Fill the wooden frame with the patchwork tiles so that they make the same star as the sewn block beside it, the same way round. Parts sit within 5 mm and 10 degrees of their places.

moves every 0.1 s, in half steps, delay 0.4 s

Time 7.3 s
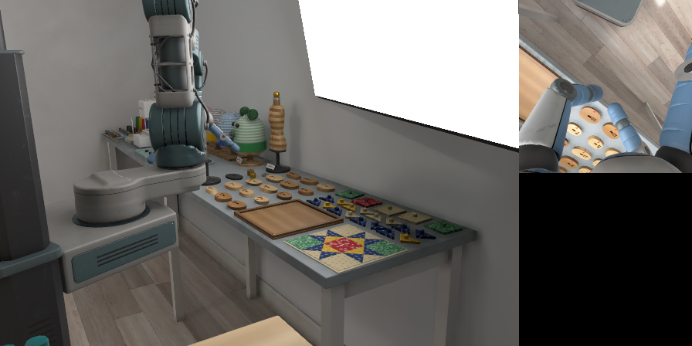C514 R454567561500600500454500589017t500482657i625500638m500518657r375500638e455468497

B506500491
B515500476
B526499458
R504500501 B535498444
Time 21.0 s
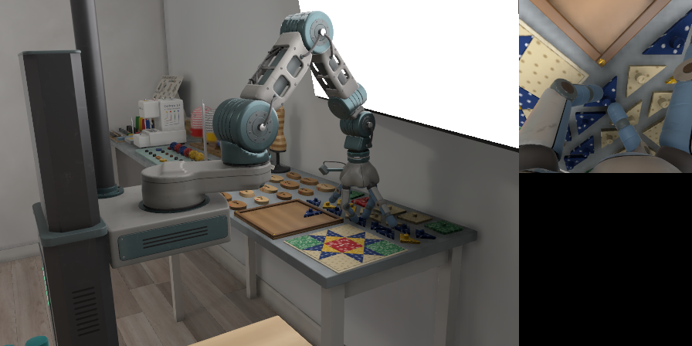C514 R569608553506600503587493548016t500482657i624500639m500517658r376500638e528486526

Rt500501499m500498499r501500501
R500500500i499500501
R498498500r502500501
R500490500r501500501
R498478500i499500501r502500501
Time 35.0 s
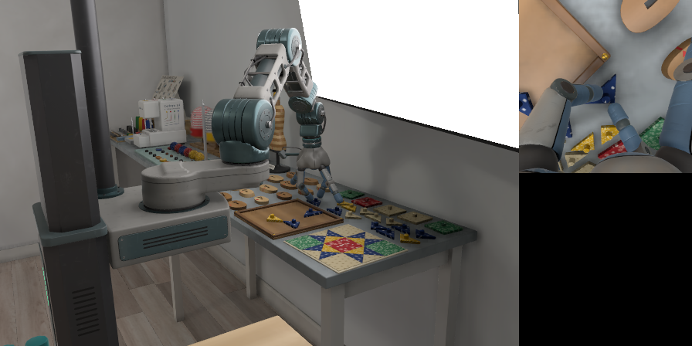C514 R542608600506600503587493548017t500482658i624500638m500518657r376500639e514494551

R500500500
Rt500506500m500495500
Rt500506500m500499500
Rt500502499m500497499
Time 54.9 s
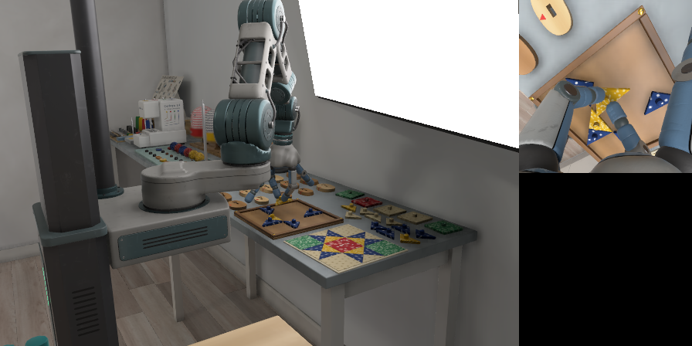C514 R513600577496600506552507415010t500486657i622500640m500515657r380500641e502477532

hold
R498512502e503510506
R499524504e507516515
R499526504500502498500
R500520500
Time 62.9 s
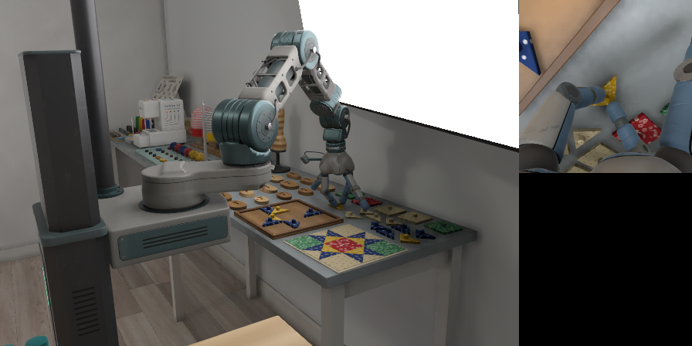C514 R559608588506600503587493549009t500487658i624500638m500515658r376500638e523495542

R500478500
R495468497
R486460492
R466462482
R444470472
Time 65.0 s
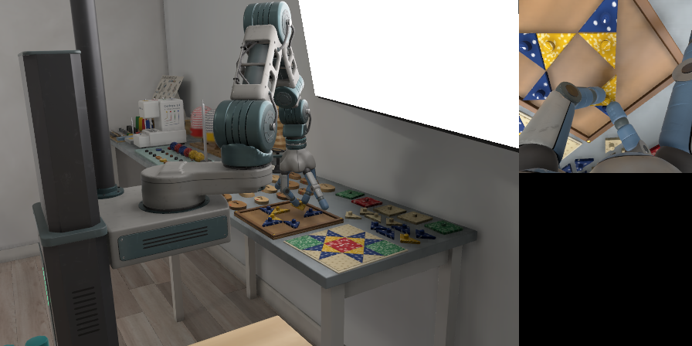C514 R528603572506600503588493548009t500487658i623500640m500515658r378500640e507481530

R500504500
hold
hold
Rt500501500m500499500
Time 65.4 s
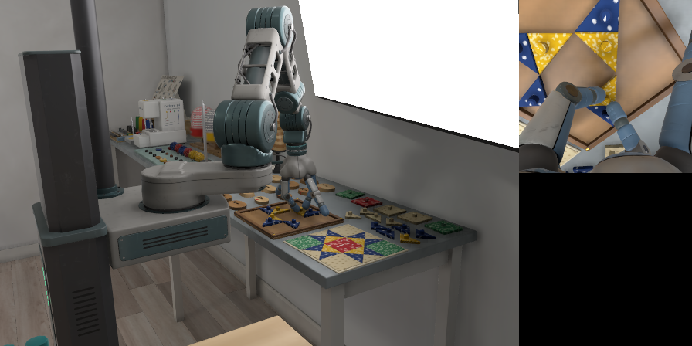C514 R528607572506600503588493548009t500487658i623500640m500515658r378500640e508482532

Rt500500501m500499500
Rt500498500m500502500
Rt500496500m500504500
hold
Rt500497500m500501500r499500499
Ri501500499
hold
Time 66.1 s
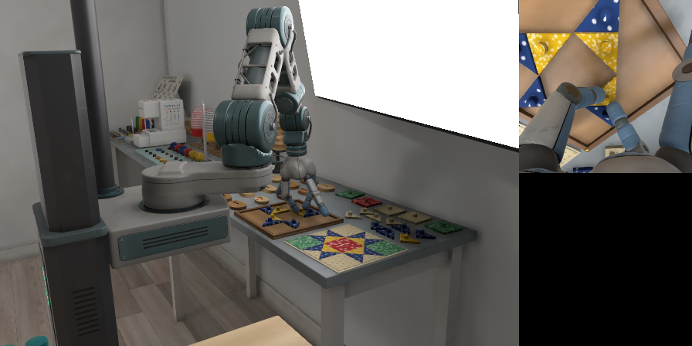C514 R528607572506600503588493548013t500485658i623500640m500517658r378500640e508482532

R500494500r499500499
R500486500i501500499
R504474499r499500499
R510464498
R529464494501510494500
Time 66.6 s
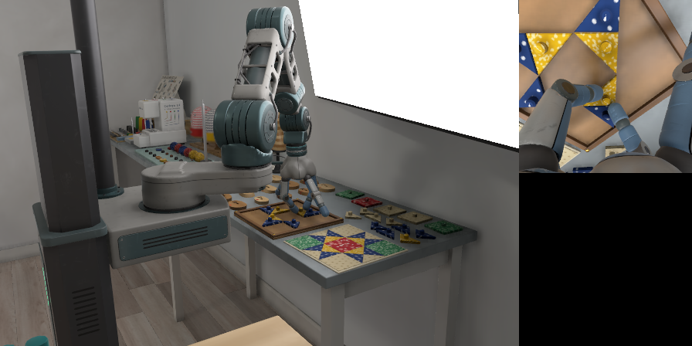C514 R528606572506600503588493548017t500482658i623500639m500518658r377500639e507482532

R553474490505526485500
R577486485510544476500
R594494482510558466500
R598500481506564460500
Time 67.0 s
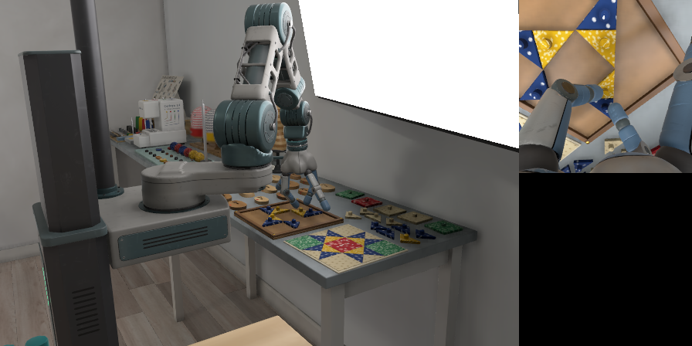C514 R531600572508600504589491546017t500482658i624500638m500518658r376500638e506479528

R593502486502564459500
R580500490499558462500
R562500492498546468500
R538500495498530478500
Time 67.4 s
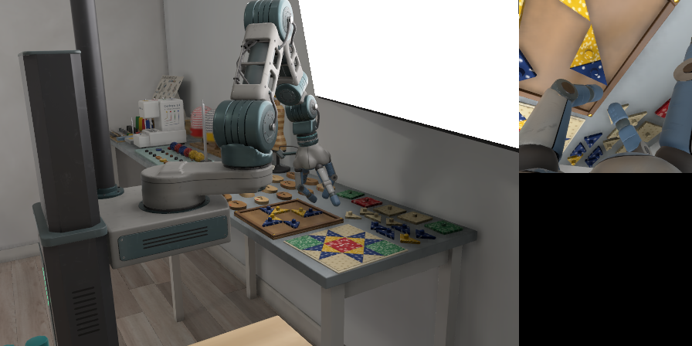C514 R550598568531595502595469509017t500482658i624500638m500518658r376500638e507480529

R518500497
hold
R500500500
hold
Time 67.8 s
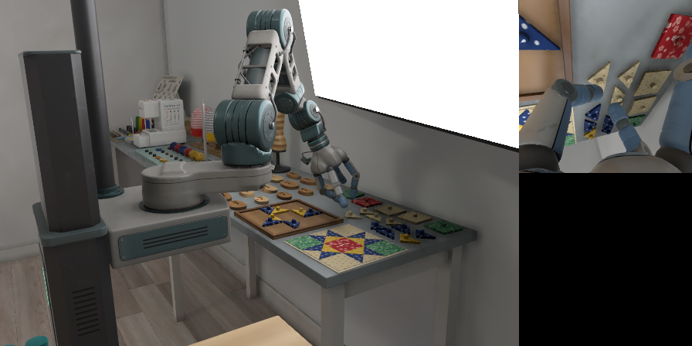C514 R564598566548587487584450478017t500482658i624500638m500518658r376500638e508485540

hold
R514520489
R529538480
R525536483
R507520496500500500500
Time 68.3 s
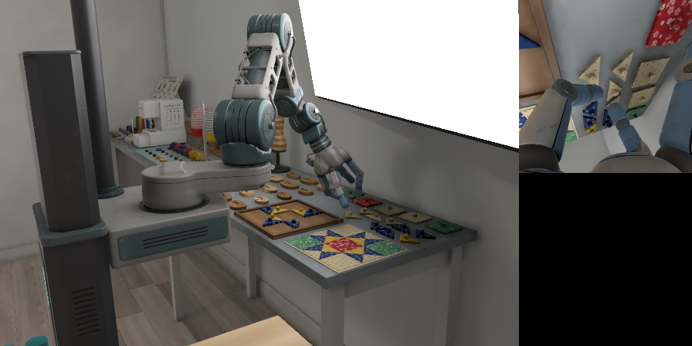C514 R564598566550586487583449477017t500482658i624500638m500518658r376500638e508485541

R492508510
R486502521
R473500540t500499500
R462500556
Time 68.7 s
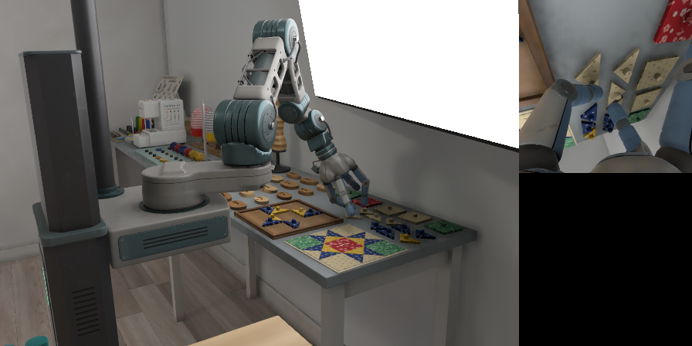C514 R568604563549586486583449477017t500482658i624500638m500518658r376500638e512489543

R455500564
R459500561
R467500549
R476498535
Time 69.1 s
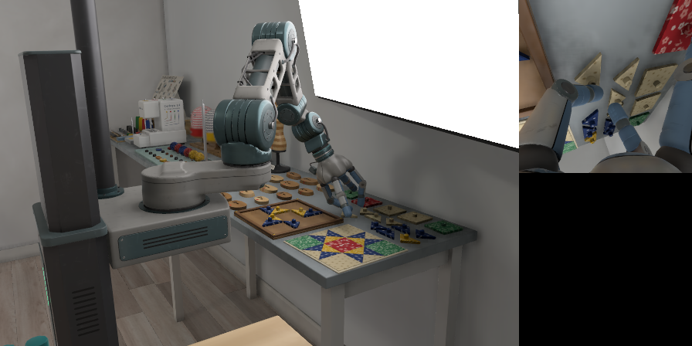C514 R563604571550586487583449477017t500482658i624500638m500518658r376500638e508490548

R489492516
R498486502
R503486495502490508500
R502488498503480516500
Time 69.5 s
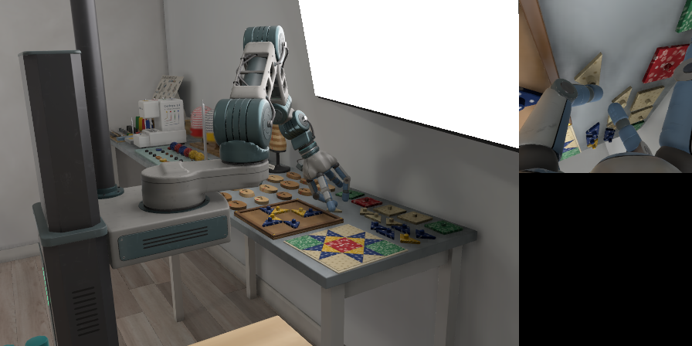C514 R556604581550586487583449477017t500482658i624500638m500518658r376500638e503492554

R500490500503468526500
R498490502503458534500
R497492505502450542500e548490433
R493494507499446545500
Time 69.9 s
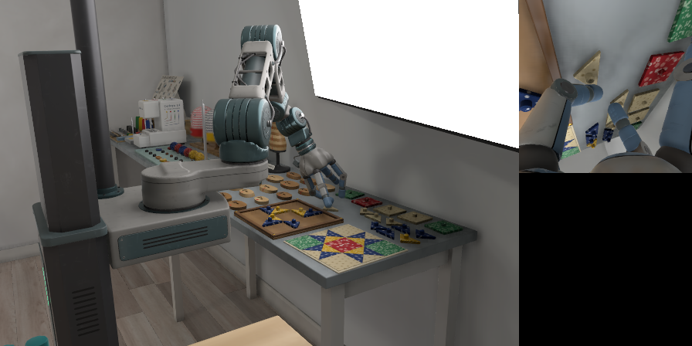C514 R555602582546588491587453483017t500482658i624500638m500518658r376500638e504489550

R494496509494444544500
R494498511490446543500
R496500509489456535500
R497500507490468524500
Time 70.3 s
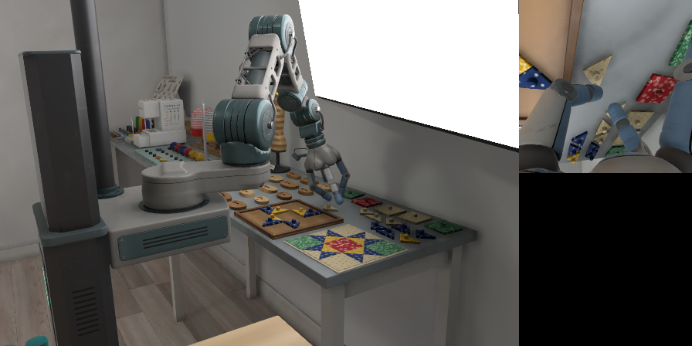C514 R554600583521598502597479515017t500482658i624500638m500518658r376500638e513486538

R497500505494482513500
hold
hold
hold
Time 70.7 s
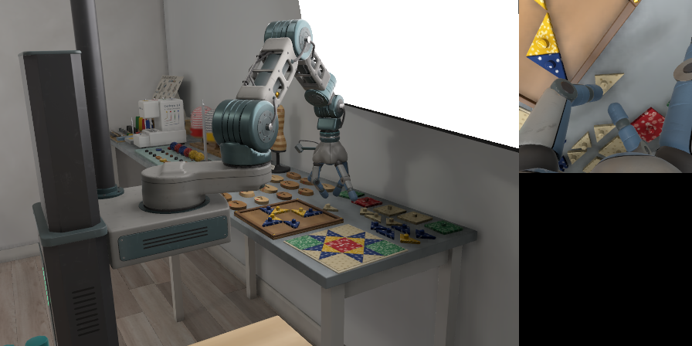C514 R552600585498600498590502544017t500482658i624500638m500518658r376500638e521491540

R500518500500506500500
R498534500500510500500
R498538500500508500500
R498530500
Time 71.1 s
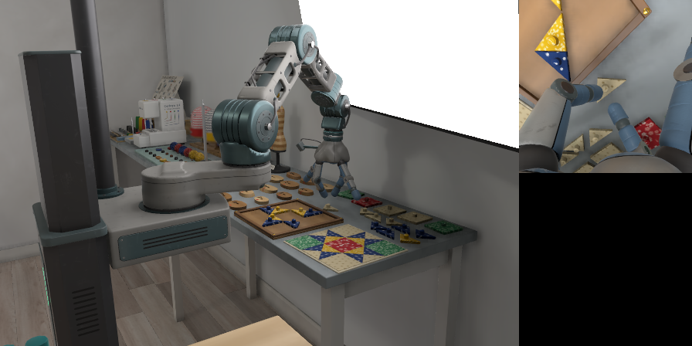C514 R552600585494600496587507548017t500482658i624500638m500518658r376500638e522492540

R500518500
R500510500
R500504500
hold
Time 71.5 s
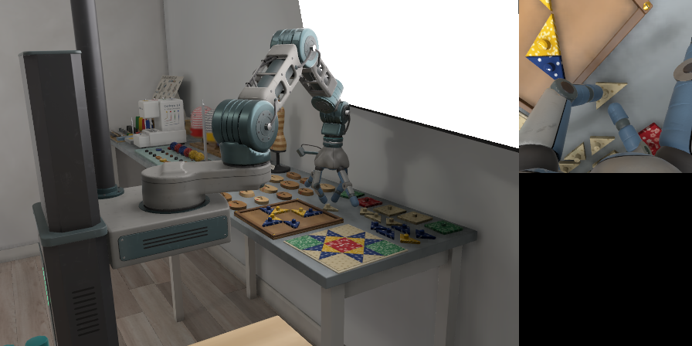C514 R552607585494600497590507544017t500482658i624500638m500518658r376500638e523495543

hold
Rt500505500m500494500
hold
Rt500506500m500494500
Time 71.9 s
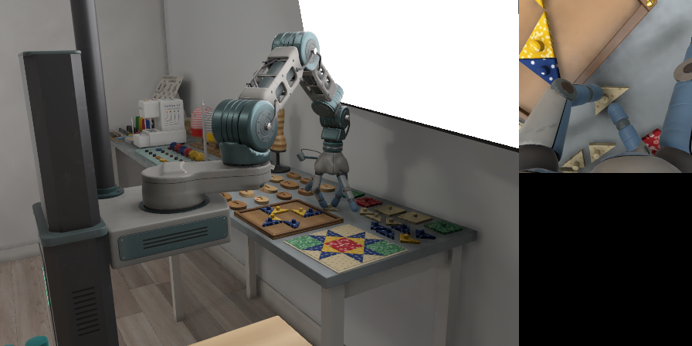C514 R552608585494600497590507544017t500482658i624500638m500518658r376500638e523496543

Rt500500499m500493499
Rt500502499m500497499
Ri499500501m500498498r501500501
hold
R500500500i498500502r502500501
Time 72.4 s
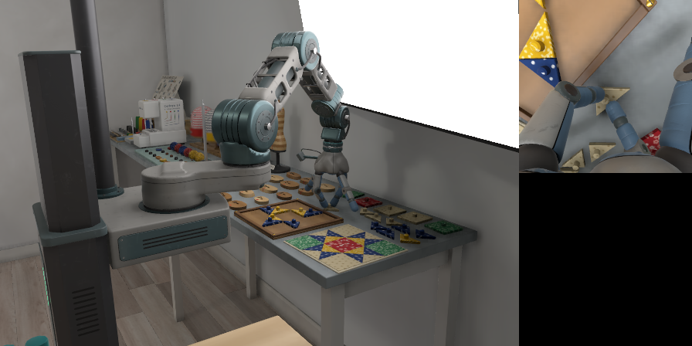C514 R552608585494600497590507544009t500486658i624500638m500514659r376500638e523496543

R500494500
R500484500r502500501
R498472498
R496462493
R488460478500514500500
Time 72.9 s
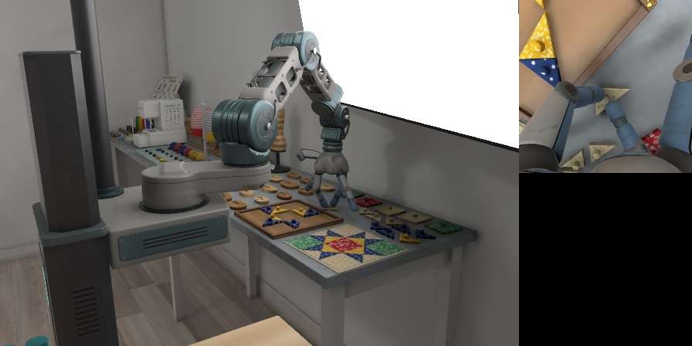C514 R552608585494600497590507544009t500486658i622500640m500514658r378500640e523496543

R475466456500540500500
R463478434500566502500
R453488417500586502500
R447496408500598500500
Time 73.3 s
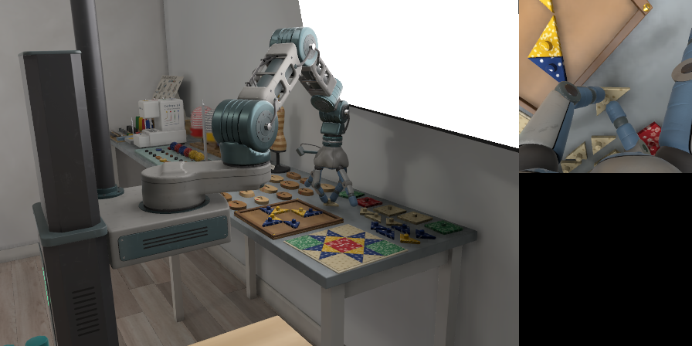C514 R551602584494600497590506543009t500486658i622500640m500514658r379500640e521491539

R445498405500602500500
R447502408498602502500e470466430
R451504416498598502500
R460510430498586502500
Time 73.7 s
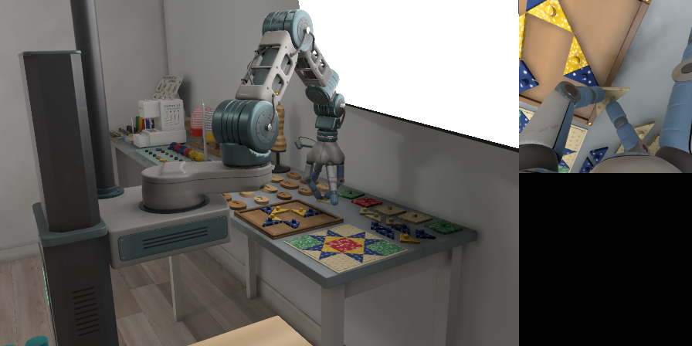C514 R543598570494600501600506493009t500486658i622500640m500514658r379500640e515480526

R470516451500568502500
R484516471498544502500e499500484
R493508487498520500500
hold
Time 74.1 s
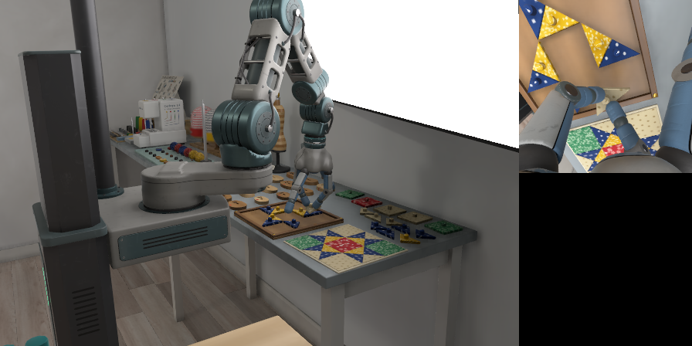C514 R532598551496600505570507429009t500486658i622500640m500514658r379500640e509474514

hold
hold
R500512502
R499524504e513514514
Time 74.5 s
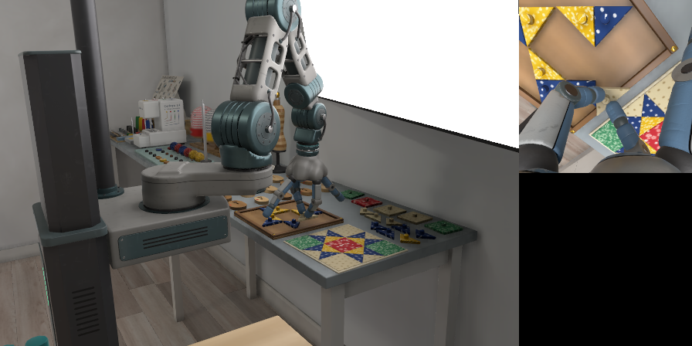C514 R529601546497600506548507412009t500486658i622500640m500514658r379500640e509474512

R499526504e513516512
R498520498
R500512500
R500508500
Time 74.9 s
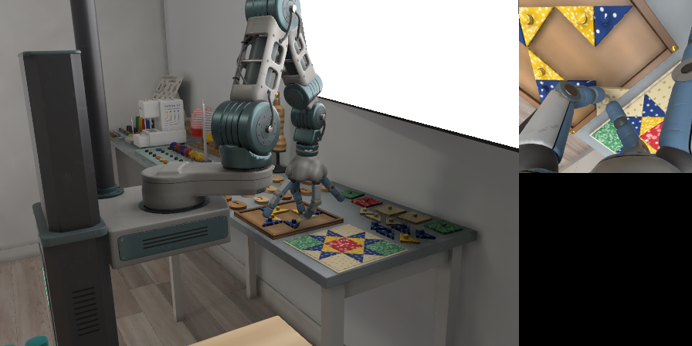C514 R529603547497600506548507412009t500486658i622500640m500514658r379500640e510476514

R500504500
hold
hold
Rt500501499m500498499
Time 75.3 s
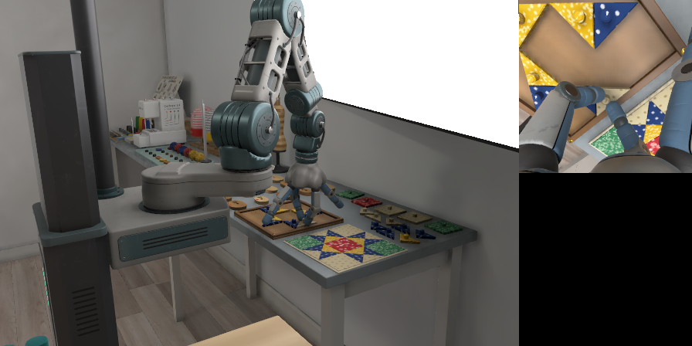C514 R529606547497600506548507412009t500486658i622500640m500514658r379500640e512477515

Rt500501500m500499500
Rt500499500m500501500
Rt500497500m500503500
Rt500495500m500505500
hold
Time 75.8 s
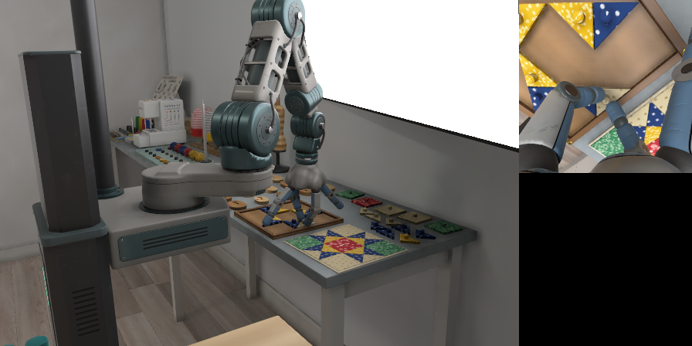C514 R529607547497600506548507412009t500486658i622500640m500514658r379500640e512478516

Rt500498500
Rm500504501
R500498500
R500490500m500504501
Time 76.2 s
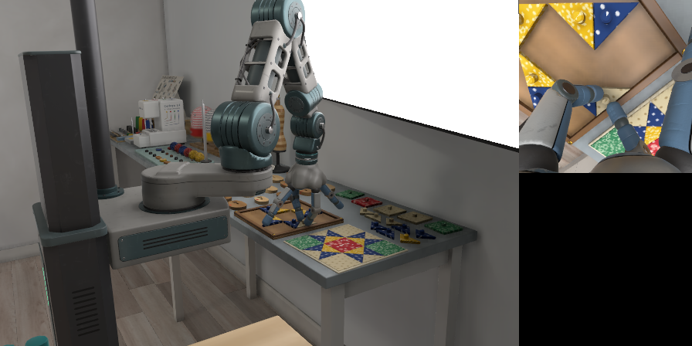C514 R529606547497600506548507413016t500481658i622500640m500516657r379500640e512478516

R502482500m500502500r499500500
R506470501t500501500i501500499m500499500r498500499
R519462504498498498500i502500498r498500498
R545468513491484494500
R574480522484466489500m500499499r499500499
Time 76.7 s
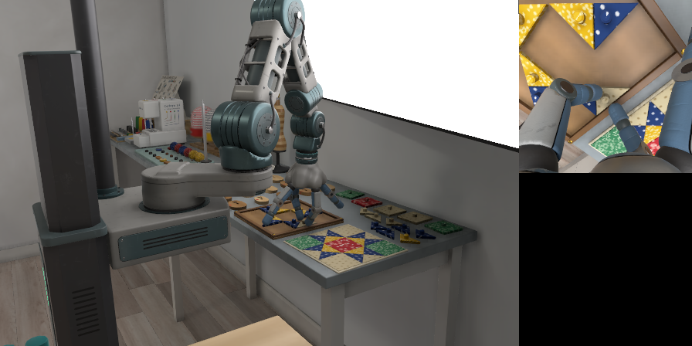C514 R529605547497600506548507412020t500481658i622500640m500521658r379500640e511477514

R598492530476448482500m500499499r499500499
R612498531472438473500
R616500532473432467500
R616500532477432464500
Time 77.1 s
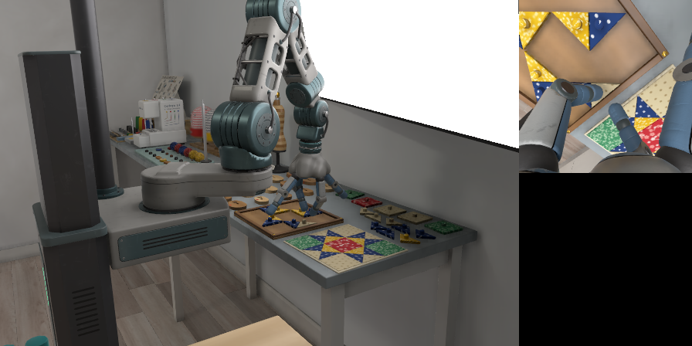C514 R535598548500600501555501416018t500482658i624500639m500519658r377500639e510476514

R612502529482434463500
R601502525486438462500
R579500519491448467500
R556500514497460474500
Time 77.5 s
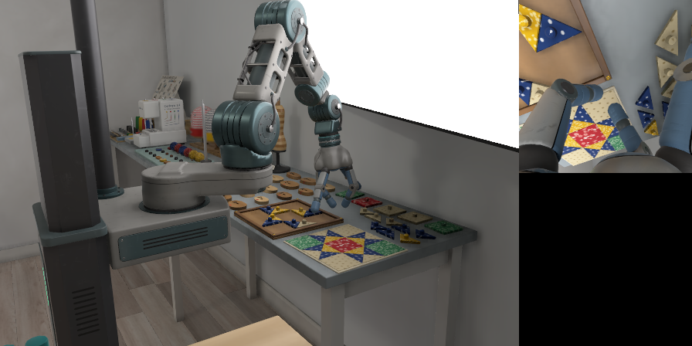C514 R559598554521597488583476450017t500482658i624500638m500518657r376500638e515482527

R530500506501478484500
R509500502500492492500
R500500502
hold
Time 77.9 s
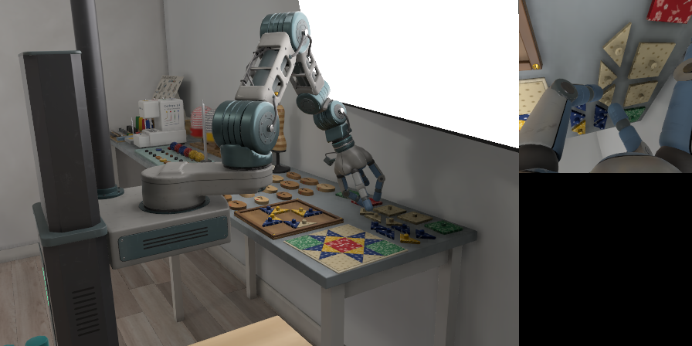C514 R580598560548587495587451492017t500482658i624500638m500518657r376500638e517486531

R504504499
R520520496
R536534495
R529534494
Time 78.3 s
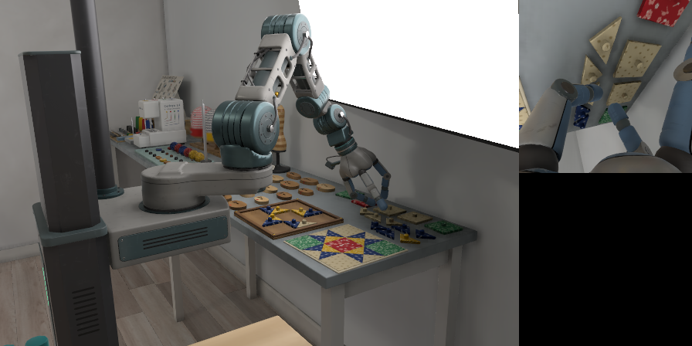C514 R582598560552586496585448495017t500482658i624500638m500518657r376500638e517487531

R508522498
R484508503
R469502508
R444500515
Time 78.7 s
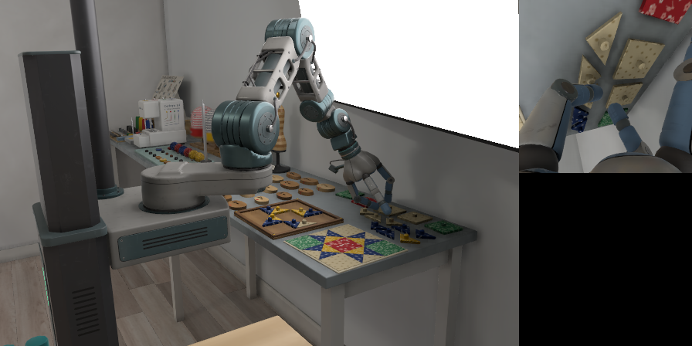C514 R587603559552586496585448495017t500482658i624500638m500518657r376500638e521491533

R424500519t500498500e458488512
R430500516
R451500510
R477494507
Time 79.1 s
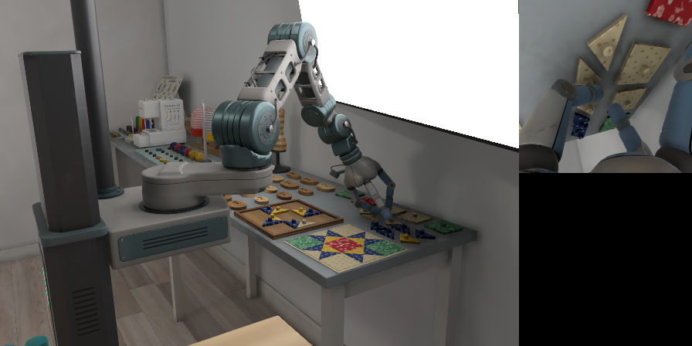C514 R581604561552586497585448494016t500483657i624500638m500518657r376500638e518490535

R494486503500498502500
R502484498500490510500
R502486498500480518500
R494488499499468529500
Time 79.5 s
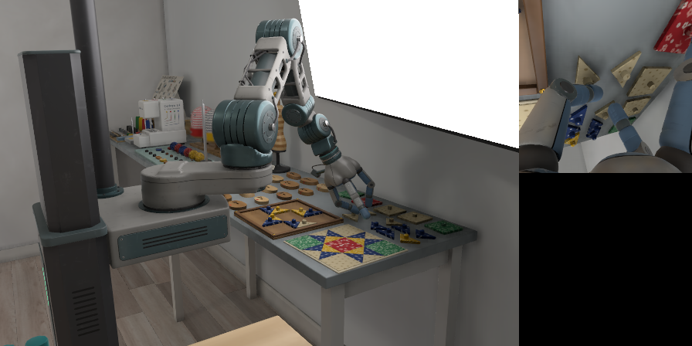C514 R570604563552585497585448495017t500482657i624500638m500518657r376500638e512488537

R486488501497458535500
R484492499492452540500
R482496502490450543500
R484498503489456537500
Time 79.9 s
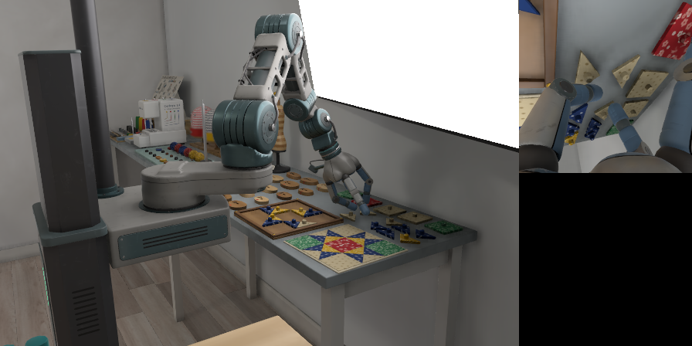C514 R569601564541591503591459507017t500482657i624500638m500518657r376500638e514485529

R490500500491466526500
R494502501495482515500
R498500500497494507500
hold
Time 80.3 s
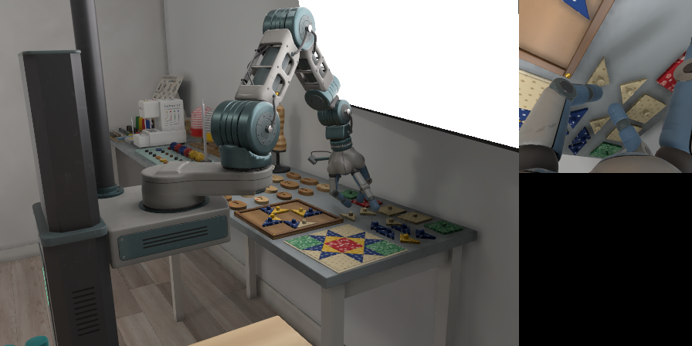C514 R565600564516599506591483537017t500482657i624500638m500518657r376500638e521485523

hold
R500518500
R500536502500498500500
R500538502
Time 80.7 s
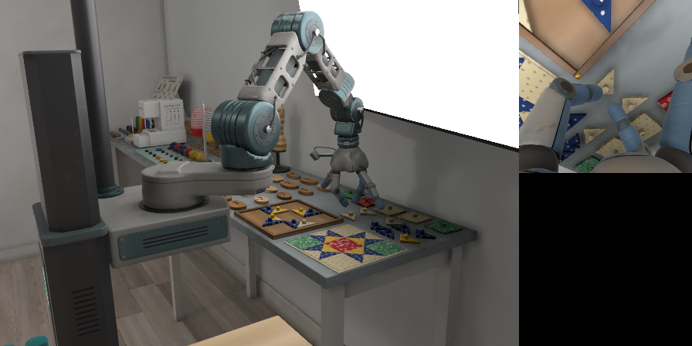C514 R563600564506600503587493548017t500482657i624500638m500518657r376500638e523486523

R500530500
R498520498
R500510500
R500504500
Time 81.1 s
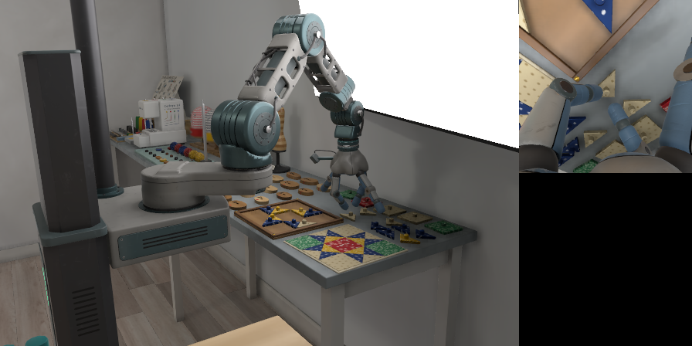C514 R563605564505600503587494549017t500482657i624500638m500518657r376500638e525489525

hold
hold
Rt500504500m500496500
hold
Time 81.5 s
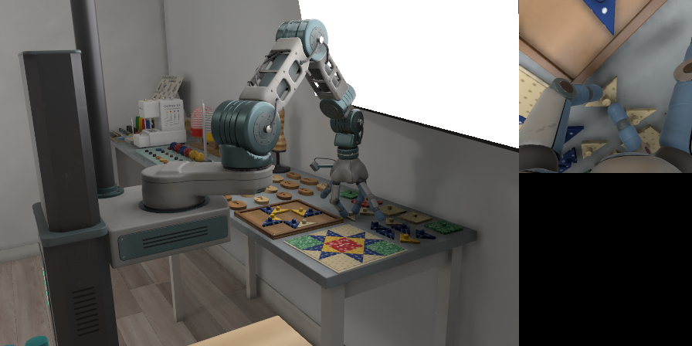C514 R563608564506600503587493549017t500482657i624500638m500518657r376500638e526490526

Rt500505500m500496500
Rt500505500m500496500
Rt500501500m500501500
Ri499500500m500499499r501500501
Ri499500501r502500502
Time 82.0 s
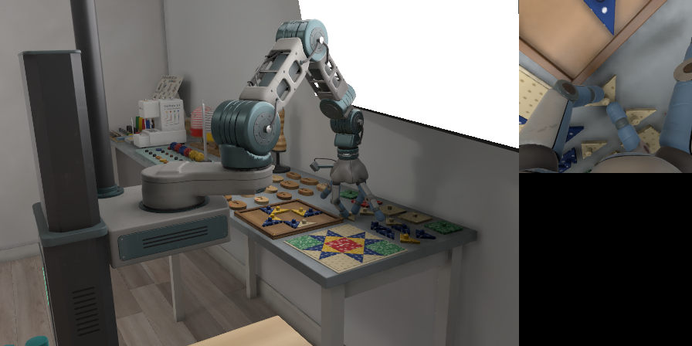C514 R563608564506600503587493549010t500485657i624500638m500515657r376500638e526490526

R500500500i498500502
R500494500i498500502r502500502
R500484500r502500502
R498472500
R492462500
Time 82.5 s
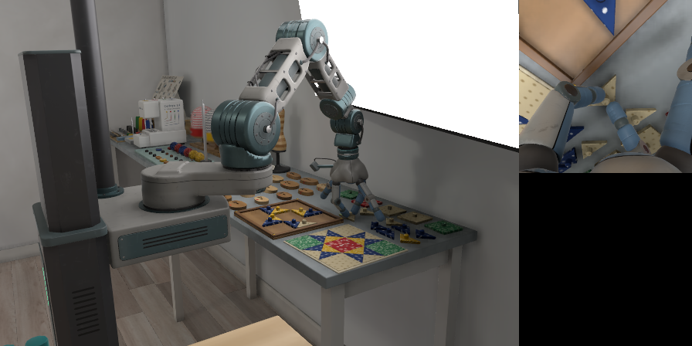C514 R563608564506600503587493549010t500486658i623500639m500515657r378500640e526490526

R471460498
R442466493i499500500
R412476489
R389488485i499500501
